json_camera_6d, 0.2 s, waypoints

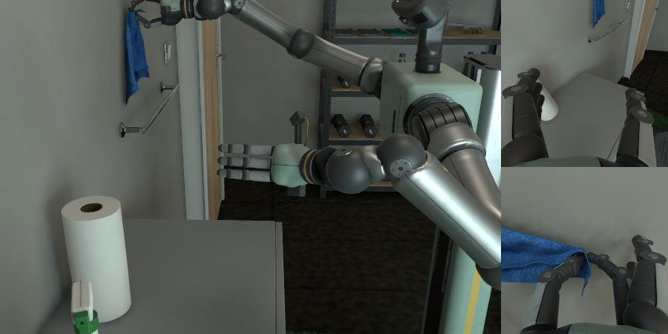R -349 -463 1518, -100 5 7, -7 -93 -36, 0, tips 0 -6 145, 23 78 146, 0 10 146, -23 77 145. L 10 -9 988, -64 -6 77, 76 3 64, 126, tips 0 76 145, 23 -74 147, 0 -74 147, -23 -74 147. Camera 1527, 0 -93 -37
{"right": {"position": [-0.349, -0.463, 1.518], "rotation": [-0.044, 0.363, -0.931, -0.074, -0.930, -0.359], "gripper": 0.000, "thumb": [0.000, -0.006, 0.145], "index": [0.023, 0.078, 0.146], "middle": [0.000, 0.010, 0.146], "ring": [-0.023, 0.077, 0.145]}, "left": {"position": [0.010, -0.009, 0.988], "rotation": [0.060, -0.998, -0.025, 0.765, 0.030, 0.643], "gripper": 0.126, "thumb": [0.000, 0.076, 0.145], "index": [0.023, -0.074, 0.147], "middle": [0.000, -0.074, 0.147], "ring": [-0.023, -0.074, 0.147]}}

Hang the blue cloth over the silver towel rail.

{"right": {"position": [-0.349, -0.463, 1.518], "rotation": [-0.044, 0.363, -0.931, -0.074, -0.930, -0.359], "gripper": 0.000, "thumb": [0.000, 0.004, 0.140], "index": [0.023, 0.077, 0.146], "middle": [0.000, -0.005, 0.139], "ring": [-0.023, 0.077, 0.146]}, "left": {"position": [0.010, -0.009, 0.988], "rotation": [0.061, -0.998, -0.024, 0.765, 0.032, 0.644], "gripper": 0.126, "thumb": [0.000, 0.076, 0.145], "index": [0.023, -0.074, 0.147], "middle": [0.000, -0.074, 0.147], "ring": [-0.023, -0.074, 0.147]}}
